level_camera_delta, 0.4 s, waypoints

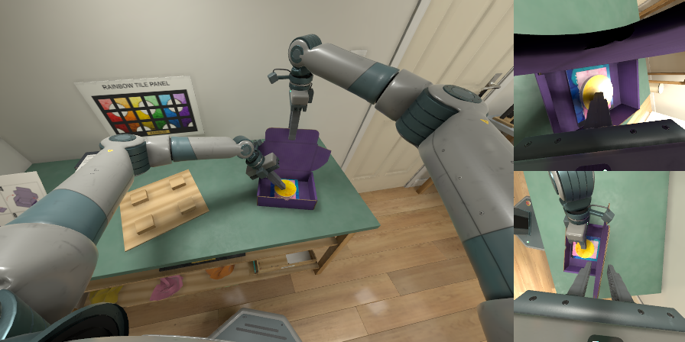R 130 389 572, 0 100 0, 9 0 100, 39. L 109 609 496, 62 78 -5, 78 -62 -7, 0. Base. Head 9 46. Camera 656, 0 72 69, 100 0 0

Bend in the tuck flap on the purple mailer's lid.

R501502501500500500476 L500504499500500501501 B500500500 E499500
